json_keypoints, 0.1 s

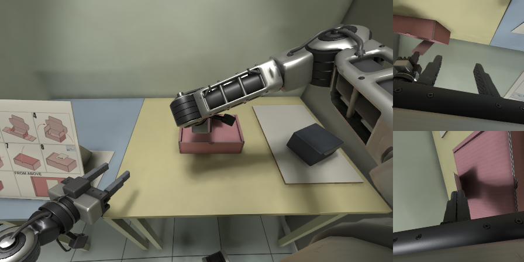R 505 -214 150, 56 -55 -62, -62 22 -75, 0. L 400 106 119, 72 -60 -34, 64 77 0, 60. Base. Head -19 46. Camera 117 -27 504, 66 -23 -71, -33 -94 0
{"right": {"points": [437.6, -147.7, 224.8, 510.7, -216.1, 158.0, 498.3, -211.7, 143.0]}, "left": {"points": [313.4, 178.3, 160.7, 425.8, 137.1, 119.6, 374.4, 75.4, 119.4]}, "base": [0.0, 0.0, 0.000], "head": [-0.337, 0.795]}

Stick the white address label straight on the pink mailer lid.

{"right": {"points": [428.5, -144.5, 210.6, 498.3, -211.7, 139.1, 485.1, -207.1, 124.7]}, "left": {"points": [313.2, 178.4, 160.8, 425.6, 137.2, 119.7, 374.3, 75.5, 119.5]}, "base": [0.1, 0.0, 0.000]}
